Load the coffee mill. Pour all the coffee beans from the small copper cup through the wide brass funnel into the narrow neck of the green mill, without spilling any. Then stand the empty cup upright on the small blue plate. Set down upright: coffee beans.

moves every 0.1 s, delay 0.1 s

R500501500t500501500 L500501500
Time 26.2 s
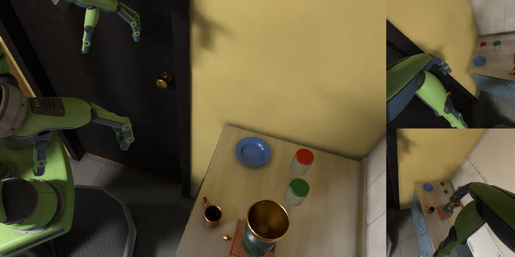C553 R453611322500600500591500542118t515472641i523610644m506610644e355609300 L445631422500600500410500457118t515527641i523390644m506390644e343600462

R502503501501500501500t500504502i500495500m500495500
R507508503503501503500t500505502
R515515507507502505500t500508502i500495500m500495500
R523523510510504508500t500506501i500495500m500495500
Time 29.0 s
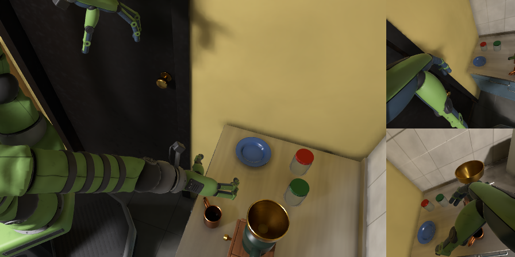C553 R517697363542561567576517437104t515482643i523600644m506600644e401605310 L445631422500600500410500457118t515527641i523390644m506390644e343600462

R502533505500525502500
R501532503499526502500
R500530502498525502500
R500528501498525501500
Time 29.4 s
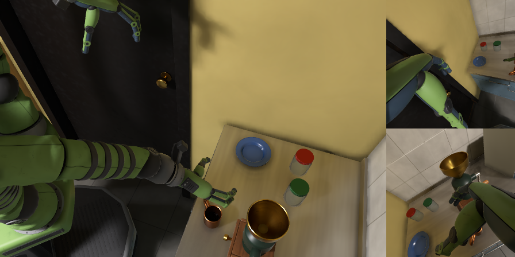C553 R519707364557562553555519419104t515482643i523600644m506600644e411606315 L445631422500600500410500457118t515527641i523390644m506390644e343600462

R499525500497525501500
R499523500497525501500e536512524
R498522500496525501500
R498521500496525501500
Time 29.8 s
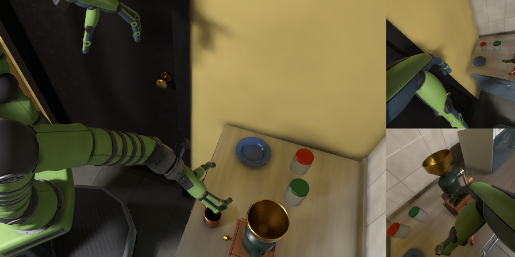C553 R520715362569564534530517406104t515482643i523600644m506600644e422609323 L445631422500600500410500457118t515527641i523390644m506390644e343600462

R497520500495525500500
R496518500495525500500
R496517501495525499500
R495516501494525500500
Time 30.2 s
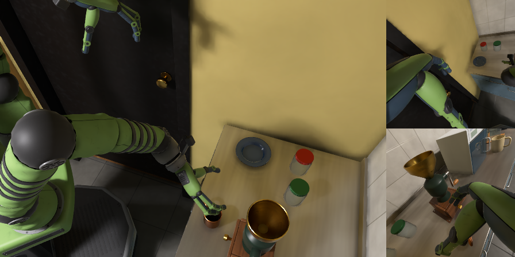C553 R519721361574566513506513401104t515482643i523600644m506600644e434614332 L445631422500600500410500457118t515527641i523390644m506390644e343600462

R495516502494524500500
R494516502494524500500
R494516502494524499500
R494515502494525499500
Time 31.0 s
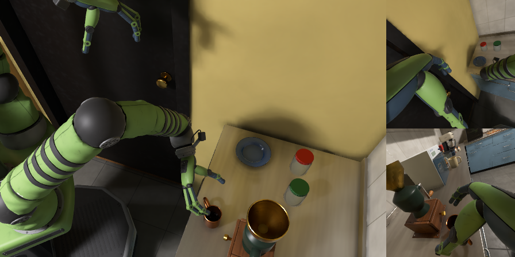C553 R516731359567563461449500414104t515482643i523600644m506600644e451629353 L445631422500600500410500457118t515527641i523390644m506390644e343600462

R496517502495524500500
R497517501495524500500
R498517500495523500500
R498515500496520500500
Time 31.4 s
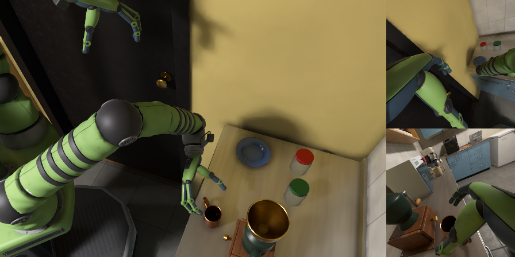C553 R514736359555561443430496428104t515482643i523600644m506600644e458639361 L445631422500600500410500457118t515527641i523390644m506390644e343600462

R499513500496517500500
R499511499497514500500 L498500500
R499508499498510500500
hold
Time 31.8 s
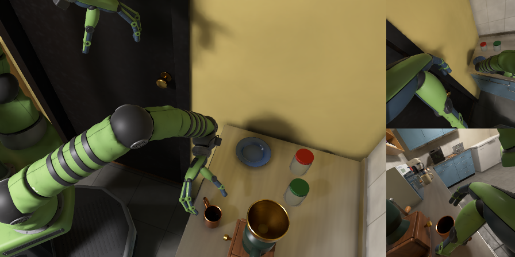C553 R513740358541558429416493446104t515482643i523600644m506600644e463648366 L445631422500600500410500457118t515527641i523390644m506390644e343600462

hold
R499501500
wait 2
R501505498t500503500i500497500m500497500
R502510495t500504503i500496500m500495500
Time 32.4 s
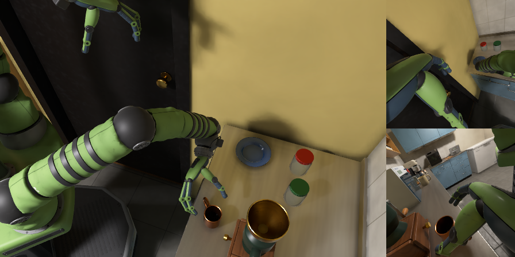C553 R513741358538557428414493449104t515482643i523600644m506600644e464651366 L445631422500600500410500457118t515527641i523390644m506390644e343600462

R505520491t500505500i500496500m500495500
R507527488t500503501i500496500m500495500
R507530487t499500500i500496500m500495500
R507528488t499500501i500496500m500495500
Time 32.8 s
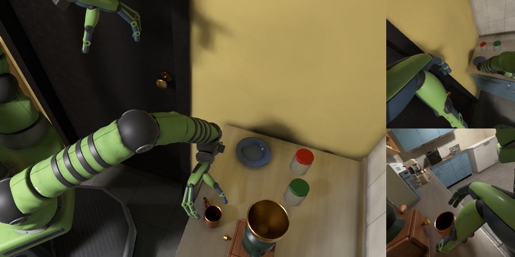C553 R515747355538557428414493449093t516487644i523595644m506594644e465654366 L445630422500600500410500457118t515527641i523390644m506390644e343600462

R505522491t500504499i500495500m500495500
R503516493t500505498i500495500m500495500
R502510496t500505498i500495500m500495500
Rt500505499i500495500m500495500
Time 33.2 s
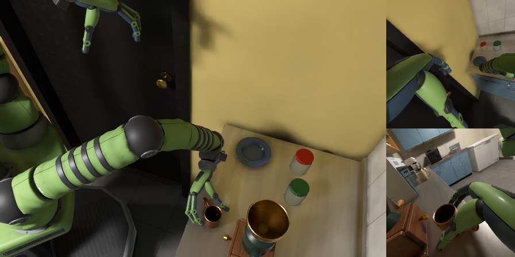C553 R517754352538557428414493449086t515488643i523589644m506588644e468659366 L445631422500600500410500457118t515527641i523390644m506390644e343600462

Rt500504500i500495500m500495500
Rt500503501i500495500m500495500
Rt500504501i500495500m500495500
Rt500505501i500495500m500495500
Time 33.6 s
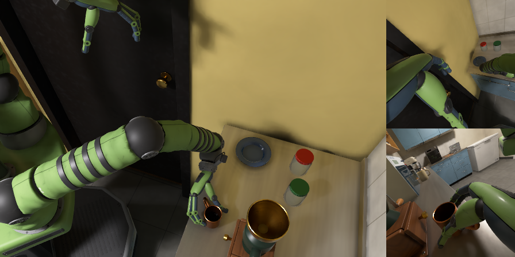C553 R517755352538557428414493449074t515493644i523583644m506582644e468660366 L445631422500600500410500457118t515527641i523390644m506390644e343600462

Ri500495500m500495500
Rt500499500i500495500m501500500
Rt500504501i500497499m500498499
Rt500515503i499491498m500495498
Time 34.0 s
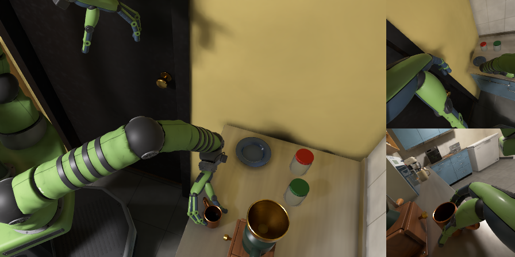C553 R517755352538557428414493449070t515495644i523579644m506579644e468660366 L445631422500600500410500457118t515527641i523390644m506390644e343600462

Rt501526505i499486497m500491498
Rt501527505i499484497m500491498
Rt501526503i499481496m500488497
Rt501522502m499487497
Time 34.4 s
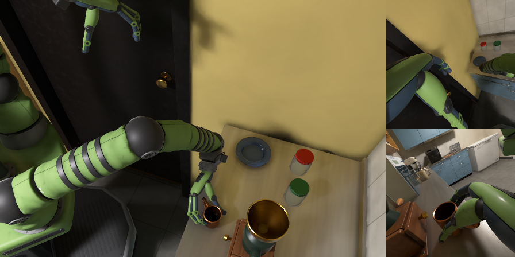C553 R517755352538557428414493449063t515502647i523579644m506579644e468660366 L445631422500600500410500457118t515527641i523390644m506390644e343600462

Ri498480495
hold
R498500499
hold
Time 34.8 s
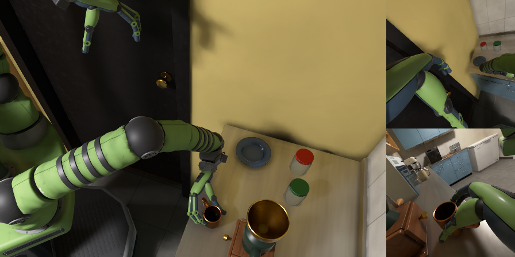C553 R517755352538557428414493449063t515502646i523579644m506579644e468660366 L445631422500600500410500457118t515527641i523390644m506390644e343600462

hold
R499501500
hold
hold
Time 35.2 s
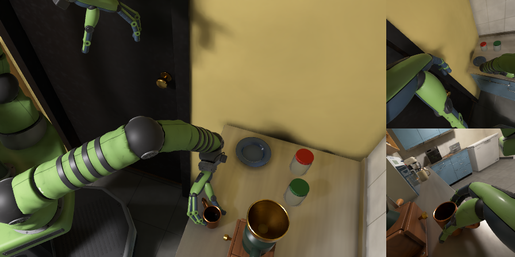C553 R517755352539557428414493449062t515502646i523579644m506579644e468660366 L445631422500600500410500457118t515527641i523390644m506390644e343600462

R499494499
R498486498
R496470495
R494456491500498501500t502521502i499480496
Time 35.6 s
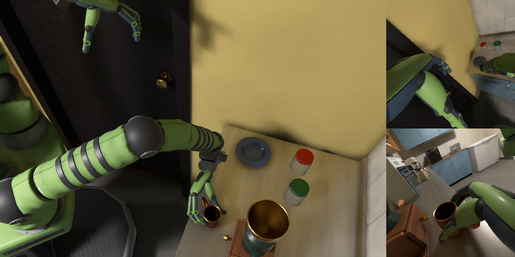C553 R517753352539557428415493449062t515502646i523579644m506579644e468659366 L445631422500600500410500457118t515527641i523390644m506390644e343600462

R491444484500494502500
R489438478500489504500
R488439475500485507500
R488444475500481510500
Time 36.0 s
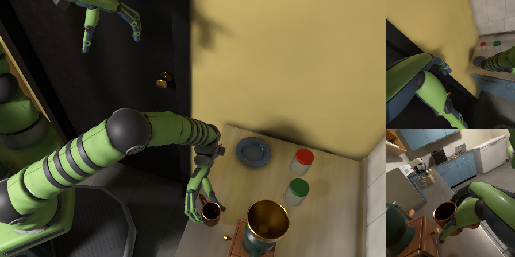C553 R514735347542559431419491442063t515501646i523579644m506579644e462645360 L445631422500600500410500457118t515527641i523390644m506390644e343600462

R490450476500479512500
R492455476499478512500
R494459477498479512500
R496462477498479512500
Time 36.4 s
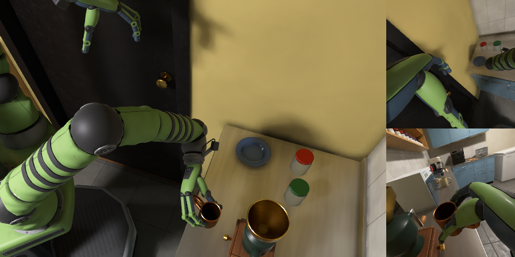C553 R512719340550565442436481425063t515501646i523579644m506579644e451628349 L445631422500600500410500457118t515527641i523390644m506390644e343600462

R497464478497478512500
R499465478497478512500
R501466478496478511500
R503467478495479511500
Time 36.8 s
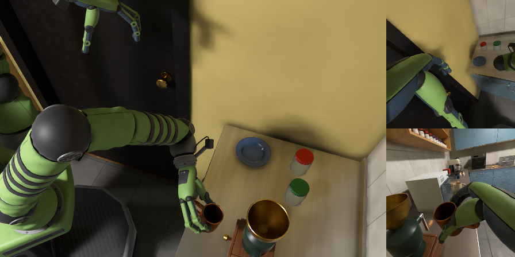C553 R512708333553570453460472413063t515501646i523579644m506579644e439617338 L445630422500600500410500457118t515527641i523390644m506390644e343600462

R505467478494479511500
R507468479493479511500t501520502i498481496m500488497
R510468479492479511500
R513470478492479511500
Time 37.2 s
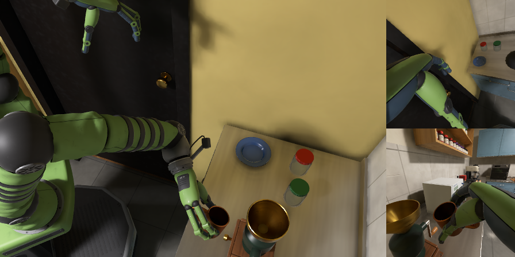C553 R513698327554574460482464408063t515501646i523579644m506579644e427611328 L445630422500600500410500457118t515527641i523390644m506390644e343600462

R517470478491480511500 L499501500
R521471478489480512500
R527472479487481512500
R533475480486483512500
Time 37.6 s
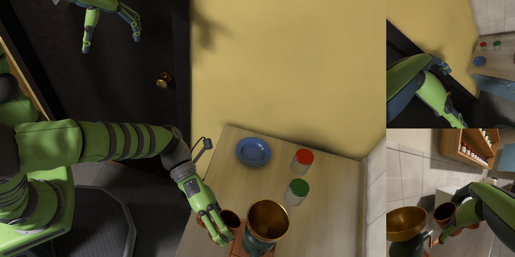C553 R520688320552578465512453412063t515500646i523579644m506579644e418607321 L445631422500600500410500457118t515527641i523390644m506390644e343600462

R537479482486486511500
R539483486486490511500
R534490491488493509500
R526495496491496506500
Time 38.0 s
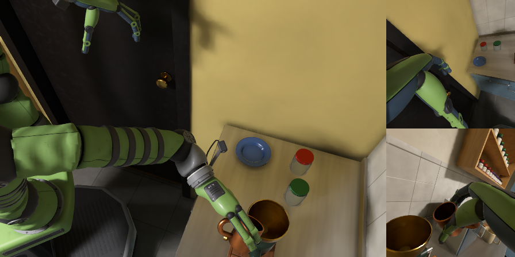C553 R531681314547579461532443424063t515500646i523579644m506579644e418608319 L445631422500600500410500457118t515527641i523390644m506390644e343600462

R515499499494498503500
hold
hold
hold
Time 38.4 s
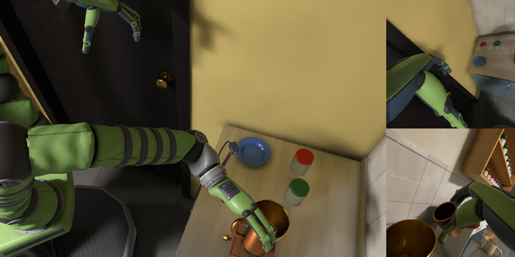C553 R537680313544578457536440428063t515500646i523579644m506579644e423610322 L445631422500600500410500457118t515527641i523390644m506390644e343600462

hold
hold
R499500501499500501500
R500499502496500503500
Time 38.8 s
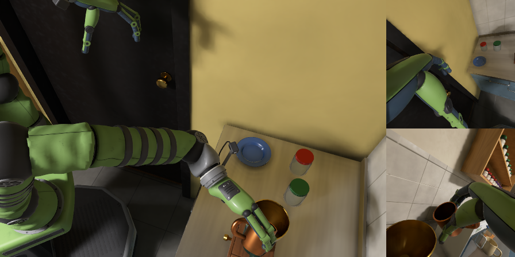C553 R537680313544578456536440429063t515500646i523579644m506579644e423610322 L445631422500600500410500457118t515527641i523390644m506390644e343600462

R501499503492500506500
R502499504487500508500
R503500506484500511500
R504500506481500512500
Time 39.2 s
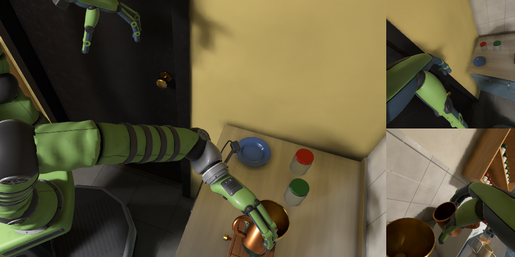C553 R537680313539577449540436435063t515500646i523579644m506579644e425610323 L445631422500600500410500457118t515527641i523390644m506390644e343600462

R505501507480500514500
R505502507479500514500
R505503508480500514500
R504504508481500513500
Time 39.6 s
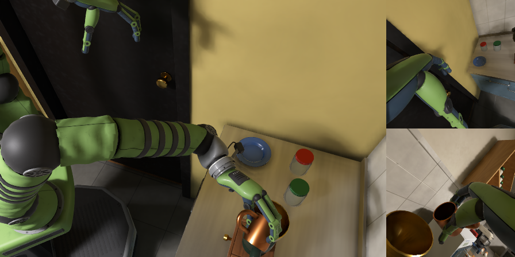C553 R538680315528569433551430449063t515500646i523579644m506579644e431613328 L445631422500600500410500457118t515527641i523390644m506390644e343600462

R504503507482500512500
R503503506484500511500
R503503505485500510500
R502503505487500509500
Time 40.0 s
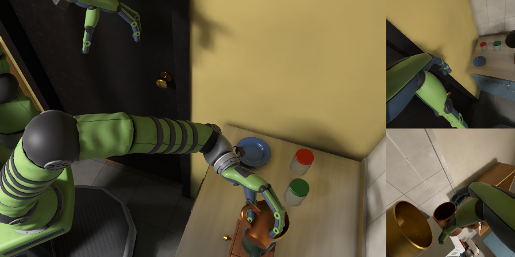C553 R539680316520559422559429462063t515500646i523579644m506579644e437616333 L445631422500600500410500457118t515527641i523390644m506390644e343600462

R502504505488500508500t501520502i499482496m500489497
R501503505490500507500
R502503504490500506500e509508506
R501502504490500506500e509507505
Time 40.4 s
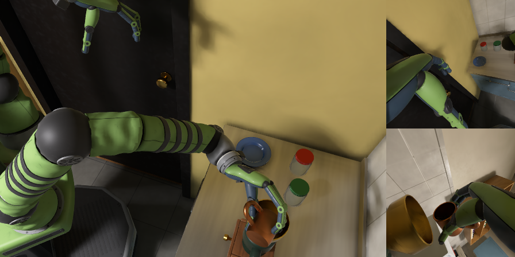C553 R540681317514548413567431472064t515500645i523579644m506579644e441619337 L445631422500600500410500457118t515527641i523390644m506390644e343600462

R502503504490500506500
R502502504490500507500
R502503504491500507500
R501503504490500507500
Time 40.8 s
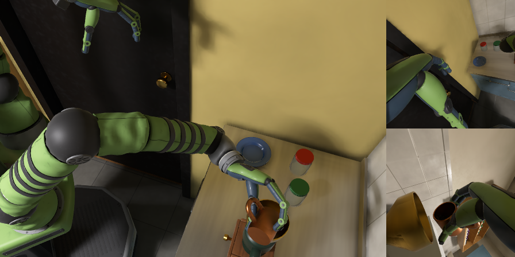C553 R541681318511540409571433479064t515500645i523579644m506579644e444621339 L445631422500600500410500457118t515527641i523390644m506390644e343600462

R501503504490500507500
R501502504490500506500
R502502504491500506500
R502502504491500506500t501527503i498480495m500488496
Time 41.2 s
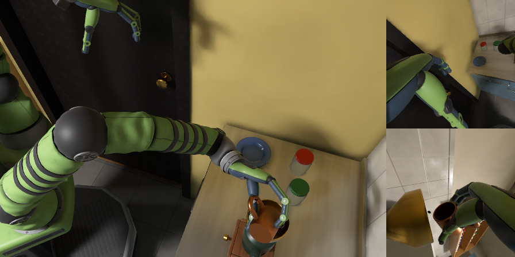C553 R541681319508531405576437486064t515500645i523579644m506579644e446623342 L445631422500600500410500457118t515527641i523390644m506390644e343600462

R502501504490500507500
R502502504490500507500
R502502504490500507500
R502501504491500507500
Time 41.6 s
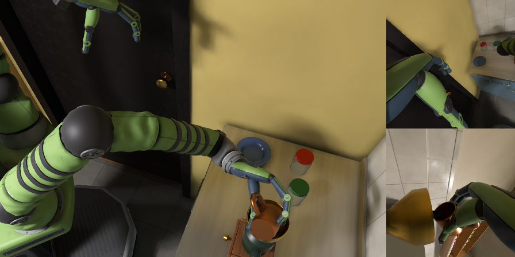C553 R542681320506520402581442494063t515501646i523579644m506579644e448625344 L445631422500600500410500457118t515527641i523390644m506390644e343600462

R501501504491500507500
R501501504491500506500
R501501503492500505500
R501500502493500504500
